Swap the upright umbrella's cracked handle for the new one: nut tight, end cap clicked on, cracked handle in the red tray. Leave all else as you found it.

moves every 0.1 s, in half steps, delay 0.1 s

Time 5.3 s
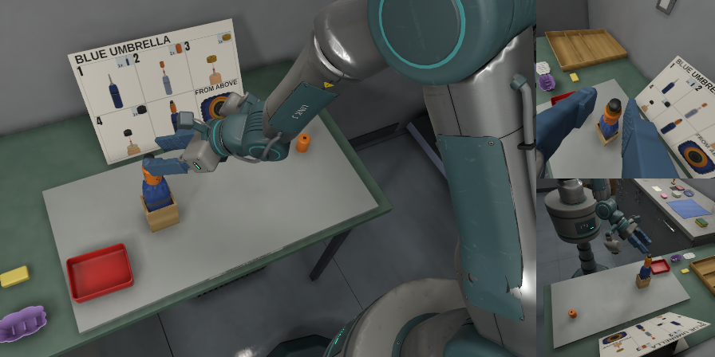C558 R469670370425560527534500594042e545547321

hold
hold
R502496496
R502494496
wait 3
R489512502
R477524509
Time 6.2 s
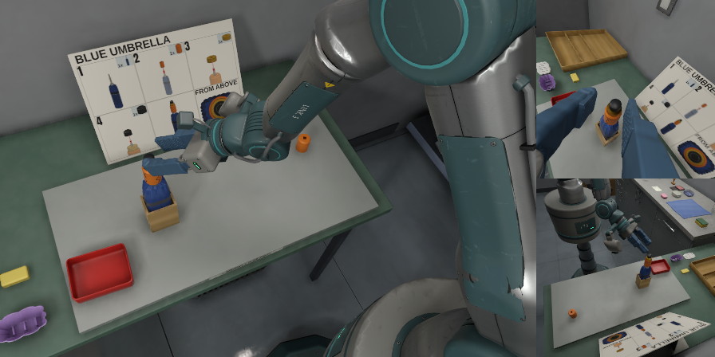C558 R469670370425560527534500594042e545546321

R470530509
R470526506501502502500
R477522501
R483518500
R490510500
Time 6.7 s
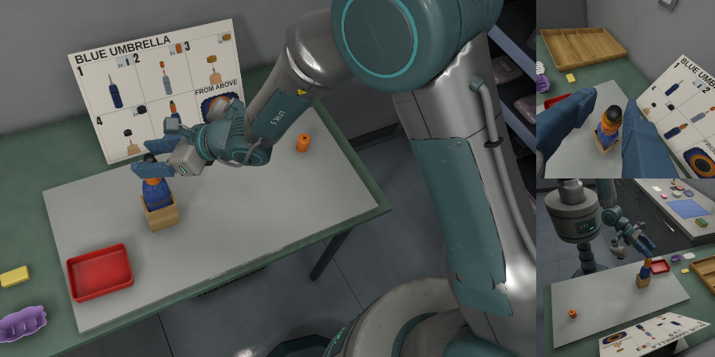C558 R462677372425560528535500594042e539553324

hold
hold
hold
R502496499500500500460
R502496499500500500460
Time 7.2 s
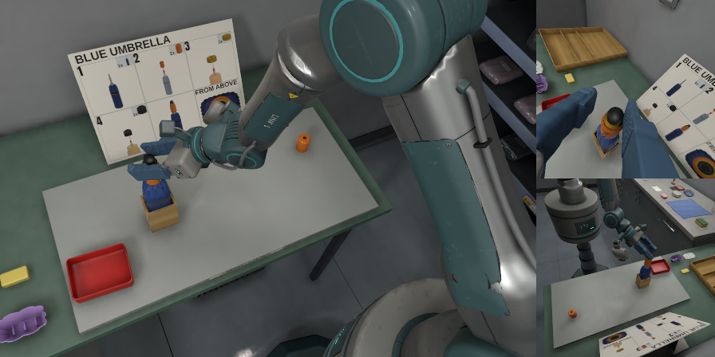C558 R461678372425559528535500594042e538554324

R502496499500500500460
R502498499500500500474
hold
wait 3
R498498487
R496500476
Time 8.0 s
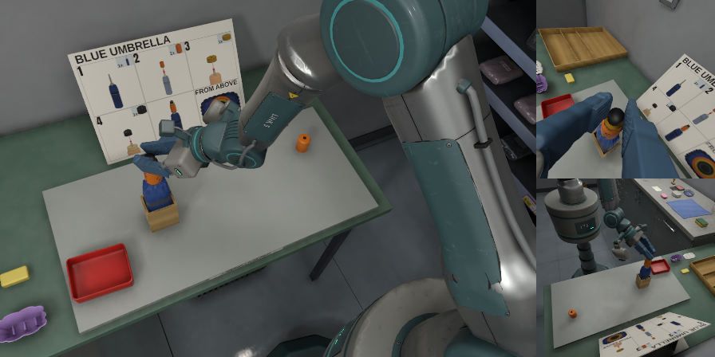C558 R461678372425560528535500594021e538554324

R496498476
R499498484
R498492487
R499484488
R500474490
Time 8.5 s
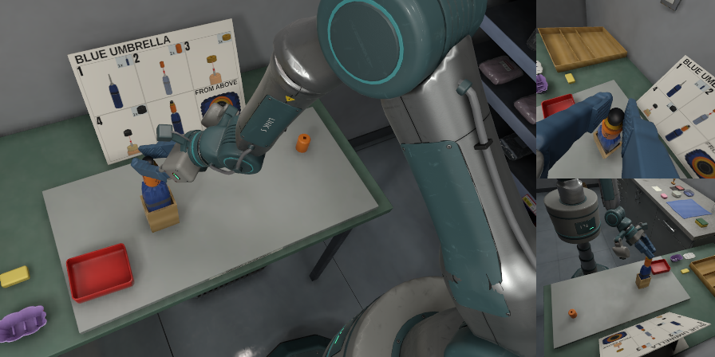C558 R460678370425560529535498594021e537554323

R500470493
R501464494
R501462502
R501472504
R501488502
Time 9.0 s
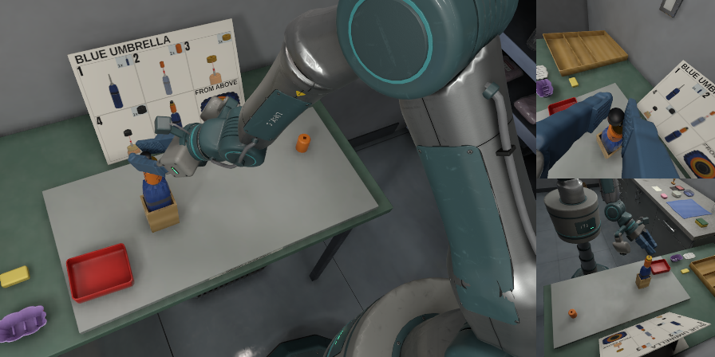C558 R460671369425559528535500594021e540549320

hold
hold
hold
R522500497501500502500
R543508495502502503500
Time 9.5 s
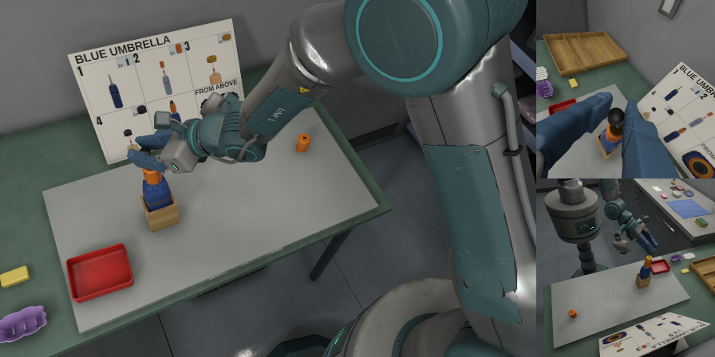C558 R460670370425560528535500594021e541548319

R564534497501504504500
R573562501498504501500
R572596506497506499500
R564616509496508498500
R554628511496508498500
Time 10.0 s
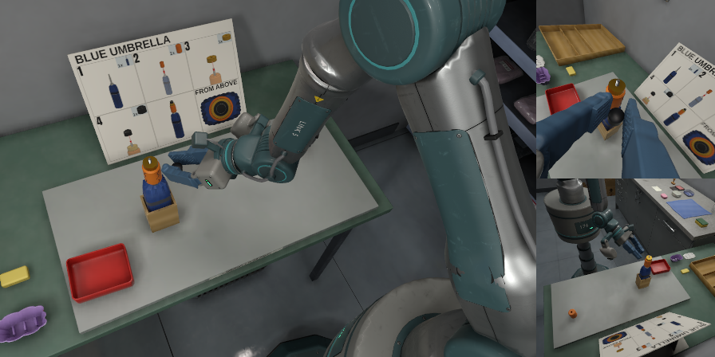C558 R476685370425559530538501592021e542554328

R548630513496508498500
R548630513499510498500
R548630513502510499500
R547630511503510501500
R545628508503510501500
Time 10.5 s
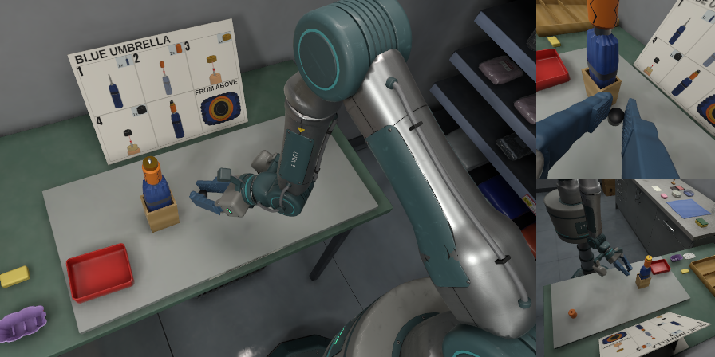C558 R488719374428560535545502589021e537582347

R531612503504508499500
R516590499
R503562498
R501538497
R501516497
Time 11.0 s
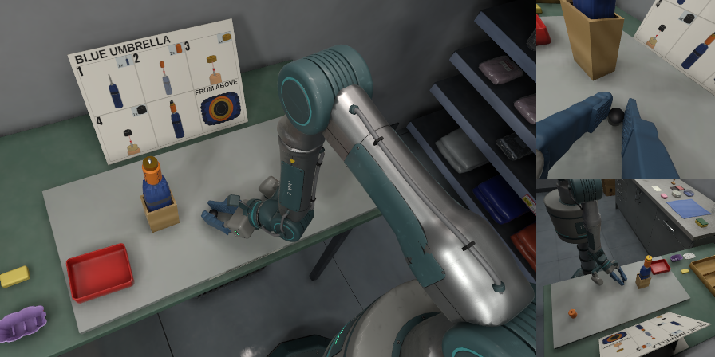C558 R493743376430559539549500587021e536610355

hold
hold
R501498497500500500513
hold
hold
hold
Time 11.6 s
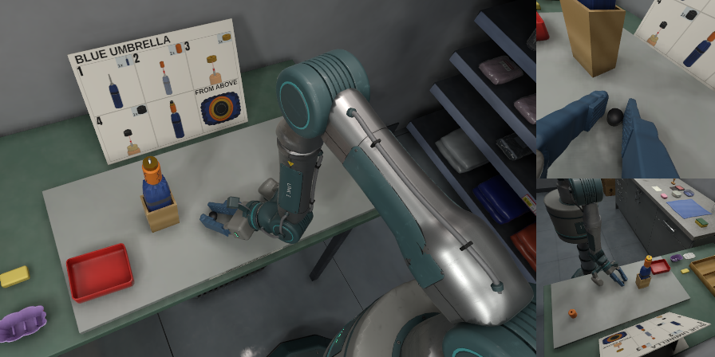C558 R493744376430559539549500587034e536612355

R503496498
R511478498
R515454497496500501500
R512428492476496504500
R503410486457488505500
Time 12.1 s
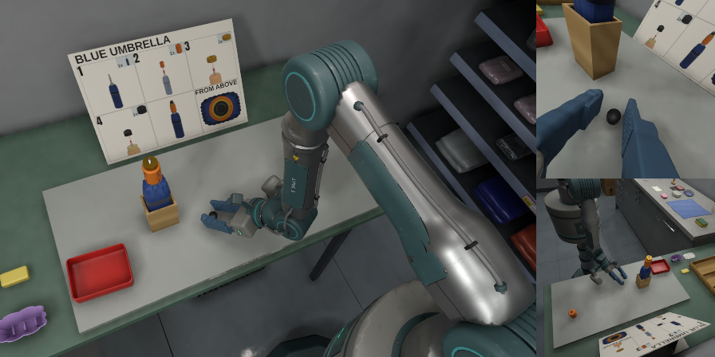C558 R495739375429560538548502587034e538608355

R485390486451478495500
R470378489457472483500
R458374495473468472500
R453378499487468467508
R448382502499472467500
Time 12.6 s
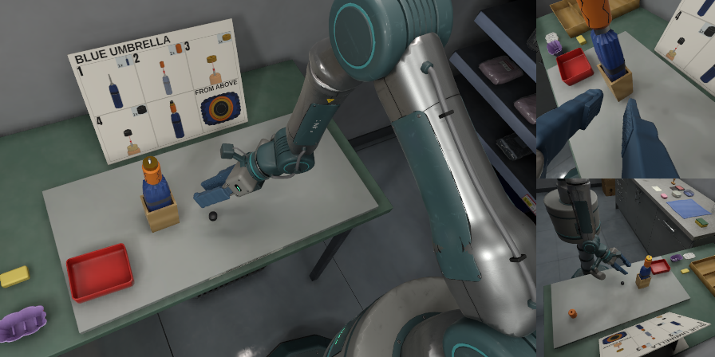C558 R489711372433574501533528590034e546576349

R447386505506476469500
R445394504511480473500
R445402504511482473500
R447414500511484473500
R451424500513486469500
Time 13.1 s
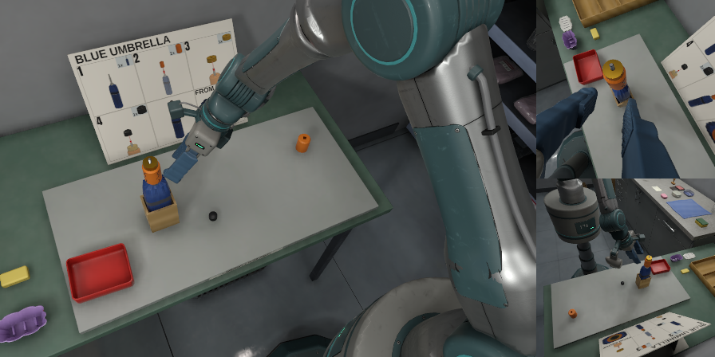C558 R475684373454589496521516597042e543555330

R460438498514490464500
R466450499518496456500
R474470501525500451500
R481488501529504451500
R492502503527504462500
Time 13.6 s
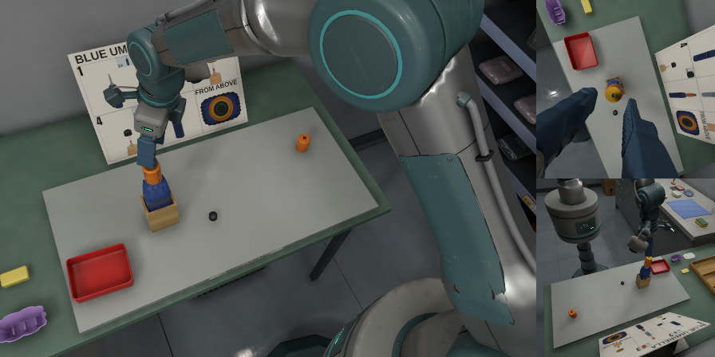C558 R465672373488599509517494598042e534553318

R499510503521504474500
R506508501
hold
hold
hold
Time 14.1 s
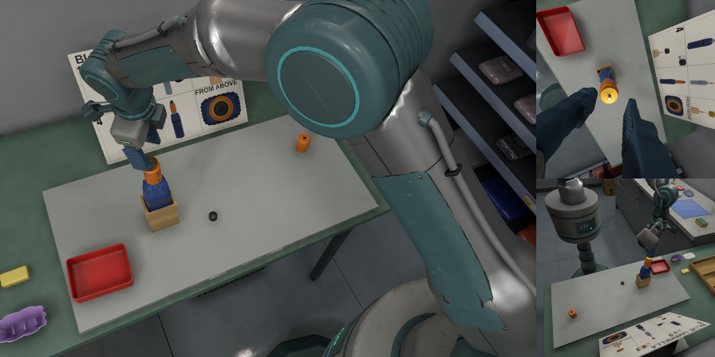C558 R464674373503598520518480596042e526557315

hold
hold
hold
R504500499
hold
R504498499
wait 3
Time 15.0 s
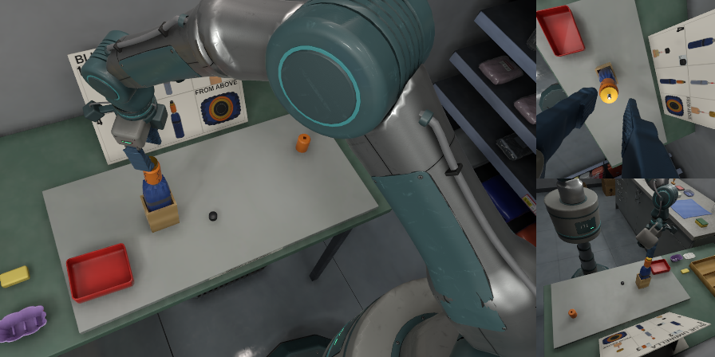C558 R465674373503598520518480596042e526557315

R502520496502502499500
R501542494
R502552492
R500542493
R503524493
hold
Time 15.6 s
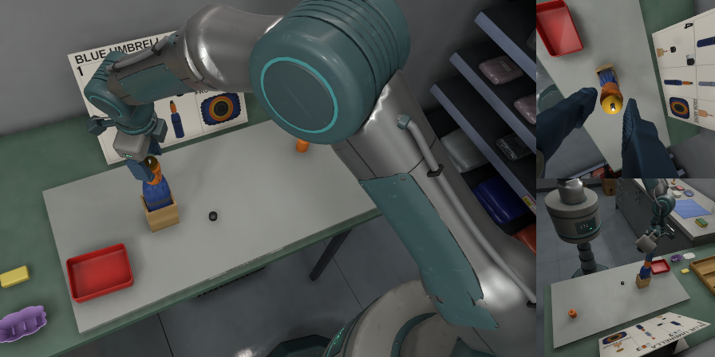C558 R464683372504598521518479596042e523561316

hold
hold
R503496501500500500460
R503496501500500500460
R502498499500500500460
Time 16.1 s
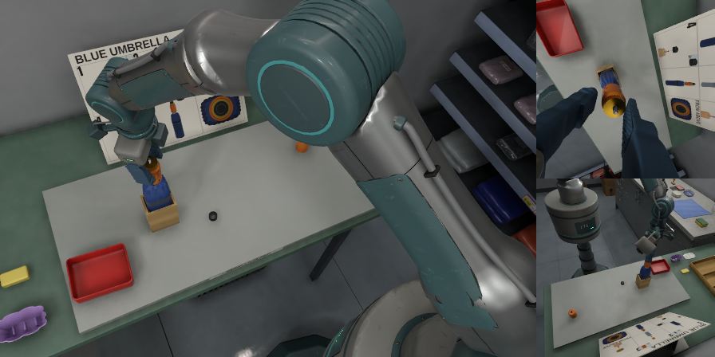C558 R464684372504598521518479596042e523562316

R502498499
hold
hold
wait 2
R496498498498452501500
R489498498498406501500
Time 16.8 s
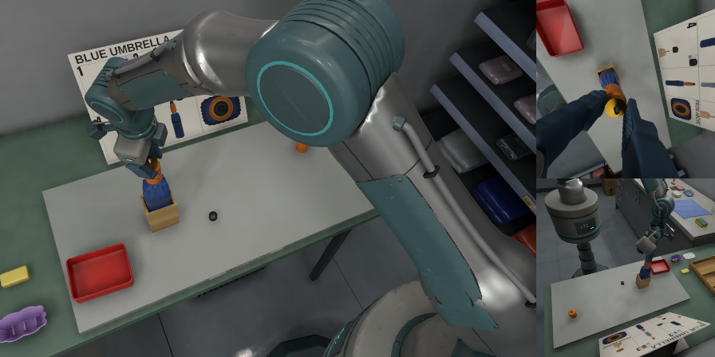C558 R464684372504598521516479596029e523562316

R488498496498384501500
R488500494499390503500
R489500491499394503500
R492500488500396500500
R494500487500396500500
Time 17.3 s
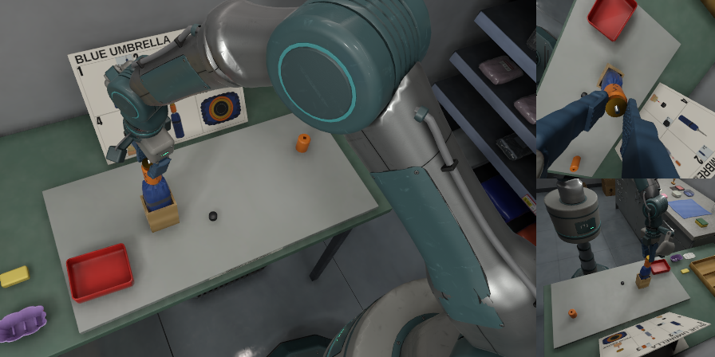C558 R461684371486598515431479569027e527559317

R497500485498396501500
R499500484498394501500
R502500482497390499500
R504500481497384499500
R508500480497378499500
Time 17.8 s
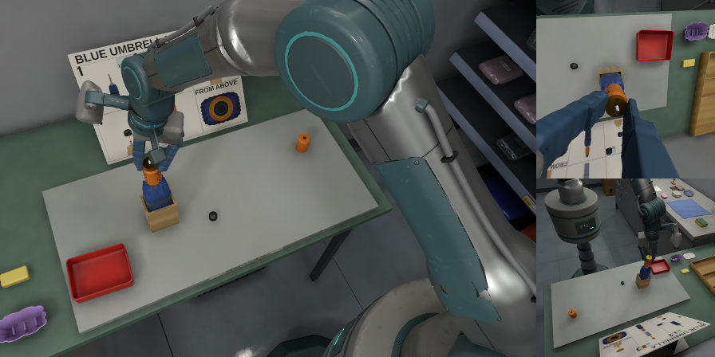C558 R460684367480598498403480485027e528560321

R512500482497374499500
R516500484497372499500
R518500488497372499500
R520500491496372498500
R523500494496372498500
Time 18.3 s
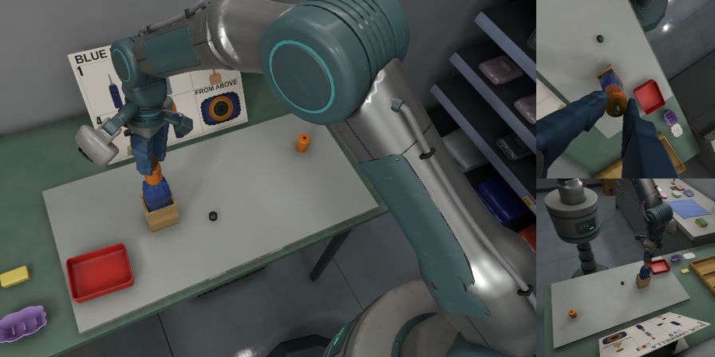C558 R462684364493598481470480407027e526565325

R523500499498372497500
R524500503499372498500
R522500507498372497500
R520500511498372497500
R516500516498372497500
